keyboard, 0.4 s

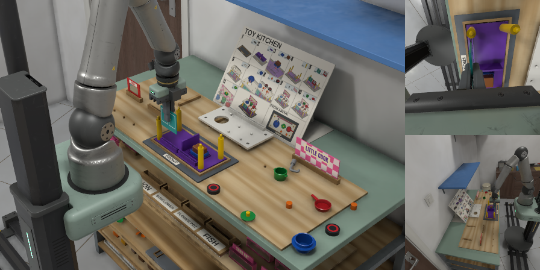R -108 955 1562, -1 100 0, 76 1 65, 3. Base. Camera 1094, 0 55 84, 100 0 0

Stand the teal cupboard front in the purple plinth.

> f39 x3
